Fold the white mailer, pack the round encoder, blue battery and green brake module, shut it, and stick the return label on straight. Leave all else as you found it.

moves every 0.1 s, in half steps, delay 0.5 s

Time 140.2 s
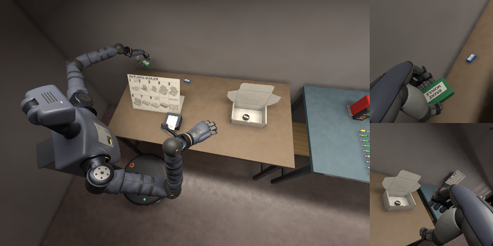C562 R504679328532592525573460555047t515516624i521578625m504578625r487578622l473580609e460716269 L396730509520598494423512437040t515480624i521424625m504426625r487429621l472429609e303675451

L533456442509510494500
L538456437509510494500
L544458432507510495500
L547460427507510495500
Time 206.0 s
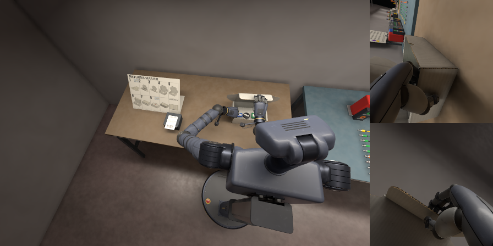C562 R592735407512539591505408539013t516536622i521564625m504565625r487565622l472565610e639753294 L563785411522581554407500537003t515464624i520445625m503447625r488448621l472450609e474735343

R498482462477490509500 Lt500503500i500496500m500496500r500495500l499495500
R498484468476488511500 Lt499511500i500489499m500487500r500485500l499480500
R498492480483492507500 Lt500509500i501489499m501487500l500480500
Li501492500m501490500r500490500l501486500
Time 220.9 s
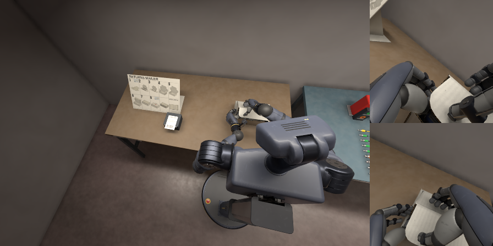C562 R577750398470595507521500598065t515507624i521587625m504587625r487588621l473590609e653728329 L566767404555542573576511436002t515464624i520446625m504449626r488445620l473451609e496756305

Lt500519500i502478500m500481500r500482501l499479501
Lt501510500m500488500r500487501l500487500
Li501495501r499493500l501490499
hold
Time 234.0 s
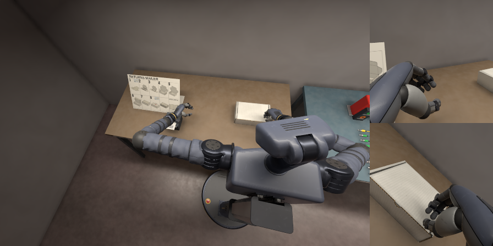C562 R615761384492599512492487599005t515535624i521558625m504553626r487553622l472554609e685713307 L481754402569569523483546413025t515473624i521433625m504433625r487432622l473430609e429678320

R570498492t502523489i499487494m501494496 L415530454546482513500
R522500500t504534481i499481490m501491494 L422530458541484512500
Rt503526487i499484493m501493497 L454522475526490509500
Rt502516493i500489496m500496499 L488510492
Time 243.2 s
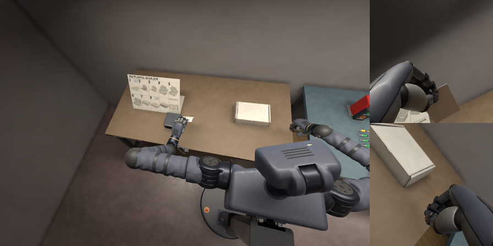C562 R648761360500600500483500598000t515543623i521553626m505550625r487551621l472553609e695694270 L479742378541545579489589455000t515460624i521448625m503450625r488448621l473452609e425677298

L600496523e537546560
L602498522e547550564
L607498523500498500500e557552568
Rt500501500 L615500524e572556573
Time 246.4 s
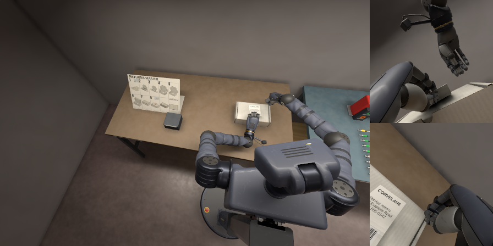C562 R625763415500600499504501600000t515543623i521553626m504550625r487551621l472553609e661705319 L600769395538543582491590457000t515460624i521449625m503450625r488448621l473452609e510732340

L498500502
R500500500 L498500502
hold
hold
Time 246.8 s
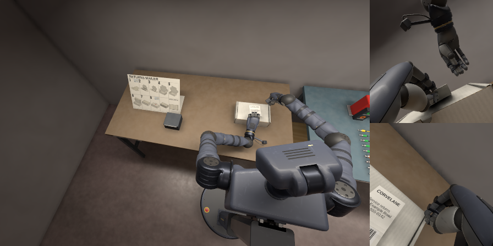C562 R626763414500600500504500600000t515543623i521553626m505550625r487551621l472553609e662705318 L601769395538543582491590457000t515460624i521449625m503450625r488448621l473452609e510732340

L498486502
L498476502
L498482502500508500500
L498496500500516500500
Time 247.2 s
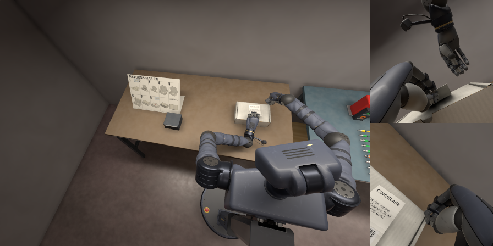C562 R625763415500600500504500600000t515543623i521553626m505550625r487551621l472553609e661705319 L600769395538543582491590457000t515460624i521449625m503450625r488448621l473452609e510732340

L498512500500512500500
L498522500
L500518500
hold
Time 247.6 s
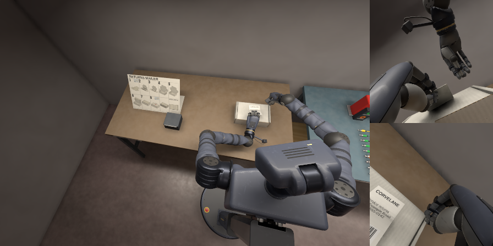C562 R625763415500600500504500600000t515543623i521553626m504550625r487551621l472553609e661705319 L600766396539543582491590457000t515460624i521449625m503450625r488448621l473452609e508731341

hold
hold
hold
hold
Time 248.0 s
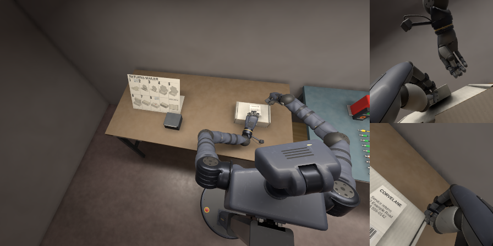C562 R625763415500600500504500600000t515543623i521553626m504550625r487551621l472553609e661705319 L600768396544543579488590458000t515460624i521449625m503450625r488448621l473452609e506730342

hold
L502500498i499510496
hold
hold
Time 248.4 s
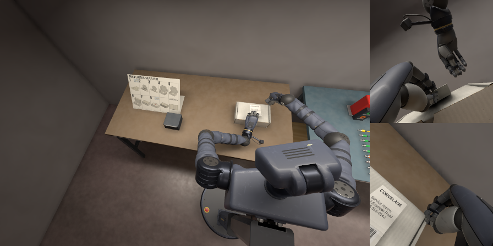C562 R625763415500600500504500600000t515543623i521553626m504550625r487551621l472553609e661705319 L600769396544543579488590458000t515460624i521449625m503450625r488448621l473452609e506731342

hold
L500490500
L500482500e494488511
L498486498500504500500
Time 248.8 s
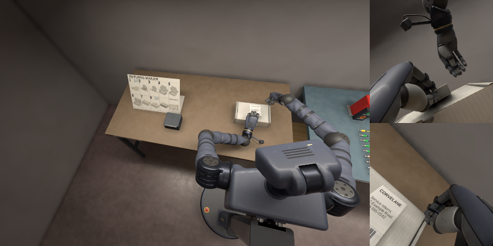C562 R625763415500600500504500600000t515543623i521553626m504550625r487551621l472553609e661705319 L600769396544543579488590458000t515460624i520449625m503450625r488448621l473452609e506731341

L498496498500508500500
L500506500500508500500
L500512500
hold
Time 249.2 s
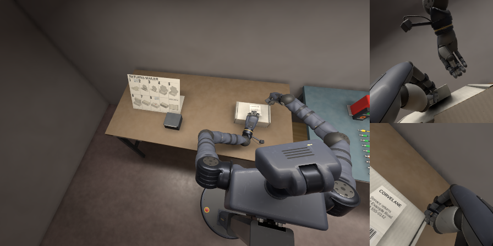C562 R625763415500600500504500600000t515543623i521553626m504550625r487551621l472553609e661705319 L600767396544543579488590458000t515460624i520449625m503450625r488448621l473452609e506731342

hold
hold
R478502500500484500500
R456504503498470498500
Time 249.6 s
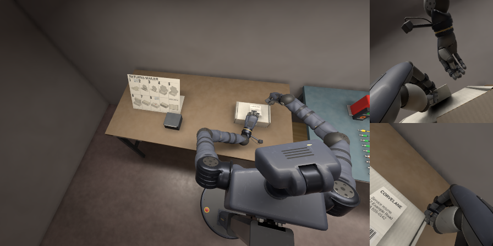C562 R625763415500600500504500600000t515543623i521553626m504550625r487551621l472553609e661705319 L600767396547543577486590459000t515460624i520449625m503450625r488448621l473452609e504729343

R449504502498464498500
R449504502498462500500
R449504502498464500500
R451502502498464500500
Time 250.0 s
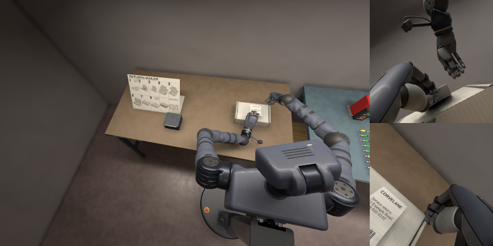C562 R625763415500600500502500600000t515543623i521553626m504550625r487551621l472553609e661705319 L600768396548543577486590458000t515460624i520449625m503450625r488448621l473452609e505729343

R451502502498464500500
R454506503498466500500
R470522502500478500500
R490536500
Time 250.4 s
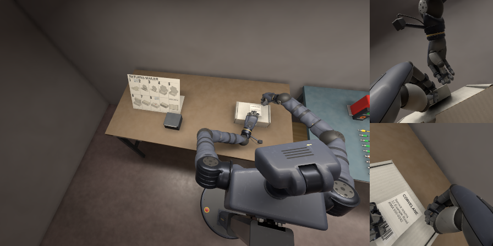C562 R614764415501600498475502597000t515543623i521553626m504550625r487551621l472553609e657705321 L600768396548543577486590458000t515460624i520449625m503450625r488448621l473452609e505729343

R502534498
R502524500500500500500
R502520500
R500518498 Lt499492497i500508496m501505497
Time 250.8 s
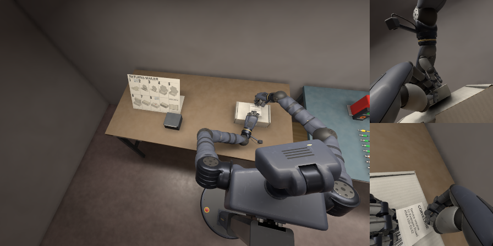C562 R604765416501600497451503587000t515543623i521553626m504550625r487551621l472553609e651706325 L600768396548543577486590458000t515460624i520449625m503450625r488448621l473452609e505729343

R502520498i500499500 Lt500497499i500502499m500502499
L500498500t500501500i500499500m500499500r500499500l500499500
Rt501515494i500493498m500497499 Lt500502500i500497500m500498500r500497500l500498500
Rt503528485i499486493m500493496 L500498500t500503500i500496500m500496500r500496500l500496500
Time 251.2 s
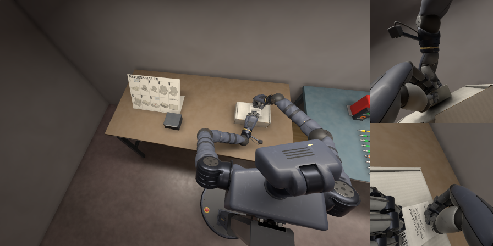C562 R603772416501600498450503586000t515543623i521552625m505549625r487551621l472553609e647709325 L600768395548543577486590458000t514460624i520449625m503450625r488448621l473452609e505729343

Rt505535479i498482490m500491495 L500496500t500504500i500495500m500495500r500495500l499495500
Rt505532481i497484491 Lt501508500i500492501m500489500r500492501l499486500
Rt505526485 L500496500t501508500i501493501r500493501
Rt506518489i498488494m502495498 L500496500t501507499
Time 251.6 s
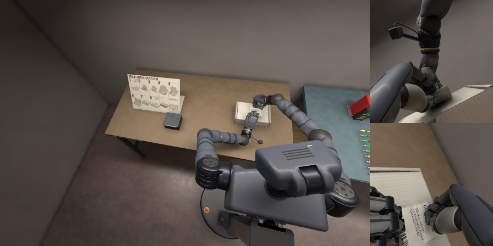C562 R603772416501600498450502586000t515542624i521551625m505549624r487551621l472553609e647709325 L600767395548543577486590459000t514462624i520448625m503449625r488448621l473451609e505729343

Lt500504499i501498500r500498500l500496500
hold
Rt505514491i499490494m500496498 Li500499500
Rt503507496i500495497m500499500 Lt500499500
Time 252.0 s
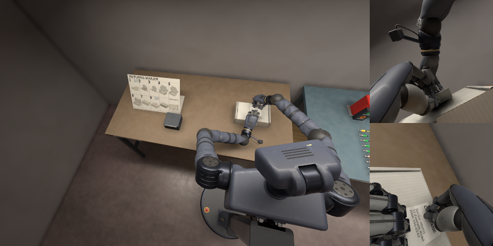C562 R603772416501600498449502586000t513557617i521545622m503545622r487551621l472553609e647709325 L600767395548543577486590458013t515469624i520441625m503441625r488440621l472441609e504729343

Rt502500501i501500499m500502501 Lt500498500
Rt501492505i501504502m500504503 L499500496
Rt498486506i501507503m499505503 L498498488t501497500
L495496476
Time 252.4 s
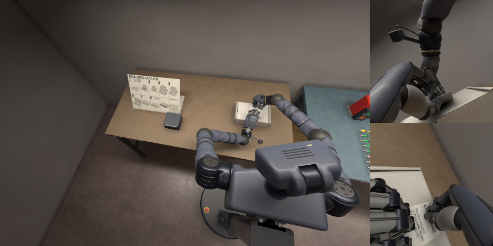C562 R603773416501600498450502586000t514558617i521544621m504544621r487551621l472553609e647709325 L600766395548543577486590459022t515475624i521438625m503437625r488437621l472435609e504729343

Rt497486505i502506504m499505504 L493496467t502496500
Rt497487504 L493498463
Ri503506504 L493496453t502496500e487504495
Rt497488503 L493496453e487504495
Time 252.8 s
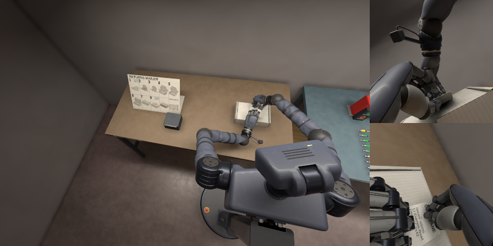C562 R603773416501600498450502586000t515557618i522546621m504545622r487551621l472553609e647709325 L600766395547543577486590459022t514474624i521437625m503437625r488437621l472435609e504729343

Rt496488503m499505502 L495500475t500498500e491504496
Ri503506503
Ri503507503
Rt495489503i504508503m499506503
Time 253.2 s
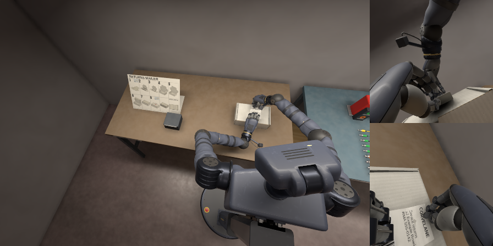C562 R603772416501600498450502586000t514555618i523546622m504545623r487551621l472553609e647709325 L599765387548543577486590459019t515471624i521437625m503437625r488437621l472435609e501730342

hold
Rt494489503i504508503 L500500502
Ri504508503 L501500504
L503502504
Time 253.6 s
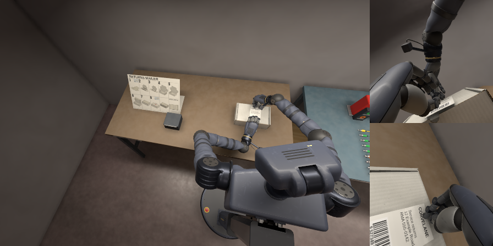C562 R603772416501600498450502586000t514554618i523545623m504544622r487551621l472553609e647709325 L597765382548543577486590459017t515469624i521437625m503437625r488437621l472435609e499731341

L503502504
Rm498506504
hold
hold
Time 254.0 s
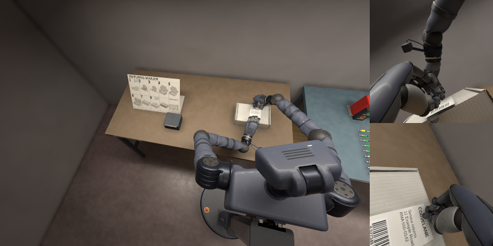C562 R603772416501600498450502586000t514553617i524545623m504544622r487551621l472553609e647709325 L598765382548543577486590459017t515469624i521437625m503437625r488437621l472435609e500731341

L498500511492498502500
Rt494490503 L496498521479492506500
L497496527469490508500
L497496527467490509500
L497496527469490508500e499480516
L499498527473492507500
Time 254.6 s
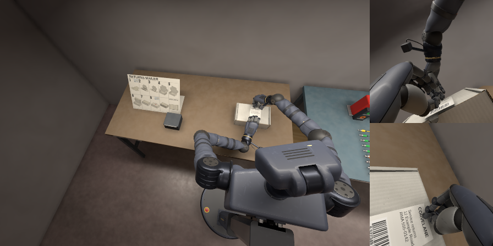C562 R603772416501600498450502586000t514553617i524544623m503544623r487551621l472553609e647709325 L598765383548543577486590459017t515469624i521437625m503437625r488437621l472435609e500731341

L501506526483494505500
L501516524
L502520518
L500518510
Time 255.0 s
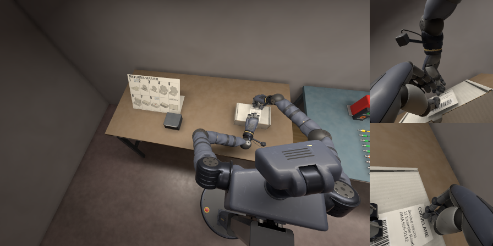C562 R603772416501600498450502586000t514553617i524544623m503544623r487551621l472553609e647709325 L597765387540560569485579441017t515469624i521437625m503437625r488437621l472435609e498728343

L501514504
L502510502
L504506501
hold
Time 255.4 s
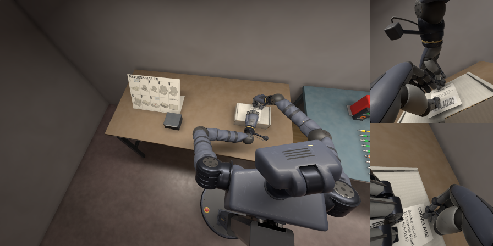C562 R603772416501600498450502586000t514553616i524545623m503544623r487551621l472553609e647709325 L596767392535570562485570430017t515469624i521437625m503437625r488437621l472435609e499726345

L504502501
L506502501
L506500499
hold
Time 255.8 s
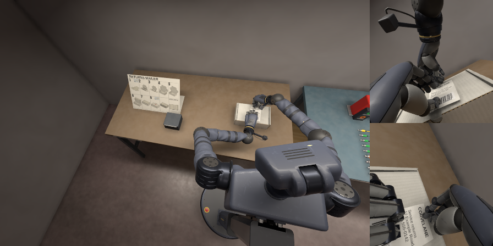C562 R603772416501600498450502586000t514553616i524545623m503544623r487551621l472553609e647709325 L597769393535570562485570430017t515469624i521437625m503437625r488437621l472435609e500727345

L500502502
hold
hold
L502502502
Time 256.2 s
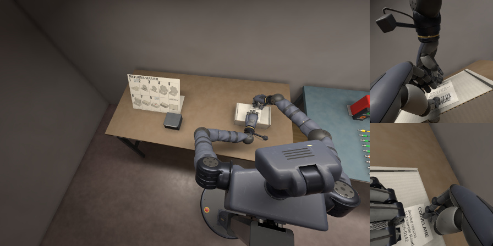C562 R603772416501600498450502586000t514553616i524545623m503544623r487551621l472553609e647709325 L598770393535570562485570430017t515469624i521437625m503437625r488437621l472435609e501727344

Rt495490503 L502504502
L502504502
L504504501t500501500
L506502501
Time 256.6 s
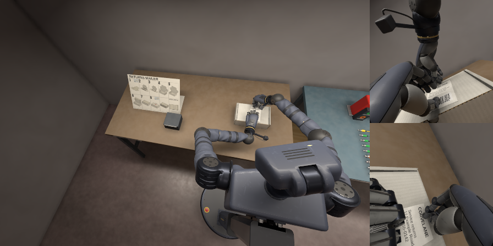C562 R603772416501600498450502586000t514553616i524545623m503544623r487551621l472553609e647709325 L598770393535570562485570430017t515469624i521437625m503437625r488437621l472435609e501727344

L508500500
hold
L502502502
hold
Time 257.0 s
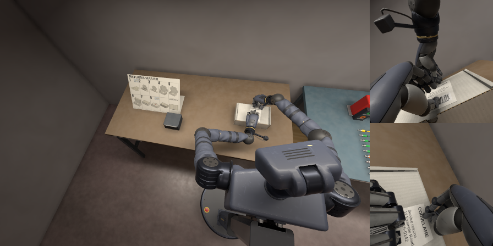C562 R603772416501600498450502586000t514553616i524545623m503544623r487551621l472553609e647709325 L598770393535570562485570430017t515468624i521437625m503437625r488437621l472435609e501728344

hold
L501500504488502502500
L502500508478502504500
L500500508475500507500
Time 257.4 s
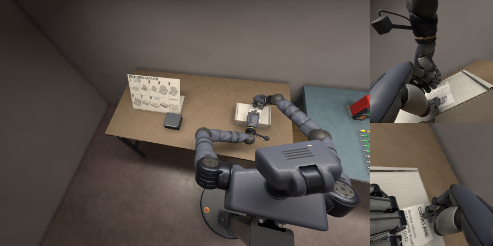C562 R603772416501600498450502586000t514552616i524545623m503544623r487551621l472553609e647709325 L600770393535570562485570430017t515469624i521437625m503437625r488437621l472435609e503728344

L501502506477500507500
L503504504486502503500
L505506503e503494505
Rt495490503 L504508501e507496503
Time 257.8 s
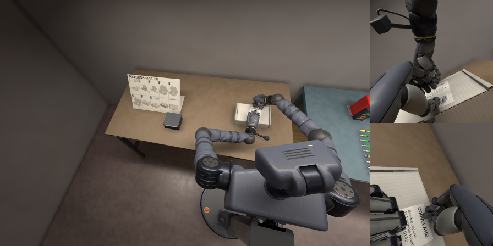C562 R603772416501600498450502586000t514552616i524545623m503544623r487551621l472553609e647709325 L600770393535572560484567428017t515469624i521437625m503437625r488437621l472435609e502727344

L506508501t500502501
L506506501
L506506501
Lt500505501
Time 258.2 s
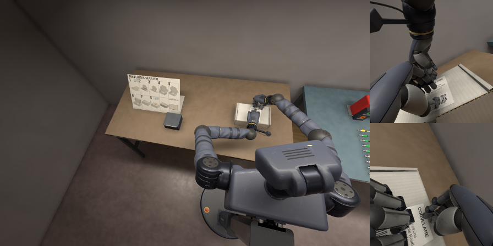C562 R603772416501600498450502586000t514552616i524545623m503544623r487551621l472553609e647709325 L600771393532582548482555418016t515468624i521437625m503437625r488437621l472435609e501725346

L504506501
Lt501507502
hold
L500504502502500500500t501501501i500504500m501504500r500504500l500505500
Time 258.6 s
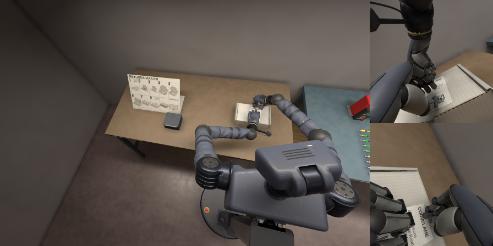C562 R603772416501600498450502586000t514552616i524545623m503544623r487551621l472553609e647709325 L601771393532582548481555418014t515466624i521437625m503437625r488437621l472435609e502724347

L500492500512500498500t501498501i500505500m501505500r500505500
L494478499522504496500t501497500i500505500r500505500l500506500
Ri504509504 L476476503522514496500t500495500i500505500m500505500r500505500l500506500
L457484509516526499500t500495500i500505500m500505500r500505500l500506500
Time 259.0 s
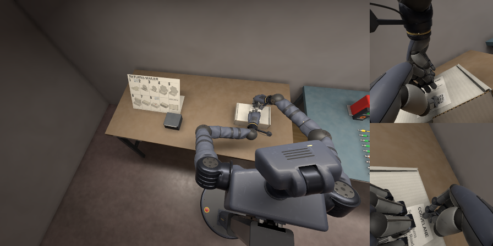C562 R603772416501600498450502586000t514552616i524545623m503544623r487551621l472553609e647709325 L601771393532582548481555418014t514466623i521437625m503437625r488437621l472435609e503724347

L442490514515532501500t500496500i500506500m500505500r500505500l501505500
L432496516515532503500t500495500i500505500m500505500r500505500e411462506
L427498525509536504500t500497499i500502499m500501500r500503500
L429500535503538505500t501491497i500505498m500502499l500501500
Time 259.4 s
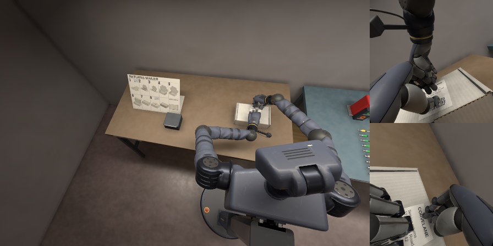C562 R603772416501600498450502586000t514552616i524545623m503544623r487551621l472553609e647709325 L601768393534577554481562424009t515465625i521442625m504442625r488442621l472440609e502725346

L435502542503536505500t501485494i499509496m500504498
L440504545503532505500i499509497e454464497
L447504541502530508500t501496499i500504499m500501500e472464504
L460506535502530508500t501498500e488466511
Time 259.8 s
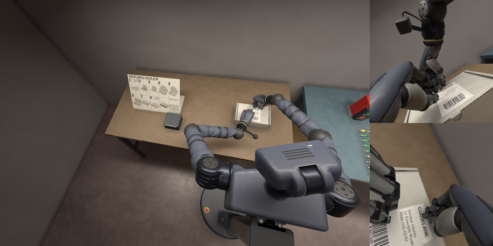C562 R603772416501600498450502586000t514551616i524544623m503545623r487551621l472553609e647709325 L589765395545570555466570438000t515460625i521447626m504447625r488448622l473446609e484718348

Re500498502 L469508531501528506500
L489518518499522504500
Ri503509503 L515532503498514502500t501496499
L520542496i500503499
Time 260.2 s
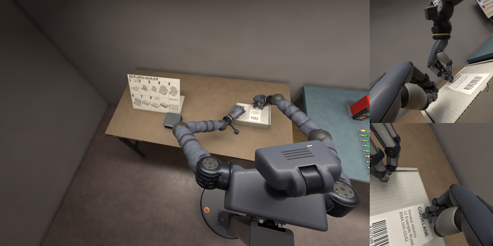C562 R603772416501600498450502586000t514551616i524544623m503545623r487551621l472553609e647709325 L575765402555571543447570452000t514456623i521448626m504450625r488449622l473447609e470709347

R501516496 L510540500
R496514480 L502528502
R490514459498502498500 Lt500497498i499507498m500502499
R487514445m500500501r500496500l500496500 L502518502t501493496i498511496m500504498
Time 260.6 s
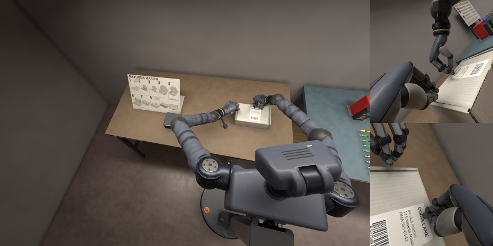C562 R603772416501600498450502586000t514551616i523544623m503545623r487551621l472553609e647708326 L568767408559574533435568465000t515458624i521448626m504449625r488449622l473447609e471702351

R482516438496502501500i500502501m501500500r501500500l500498500 Lt501491495i498513495m500505497
R476516440i499500500r500501500l500501500 Lt501493497i498511496m500504498r500504500l500504500
R466518444i498499499r500502500 L502514502498500502500t501498500i499508498m500502500
R465518446t499506498i497495498m501497498l500502500 Lt501500501i499506498
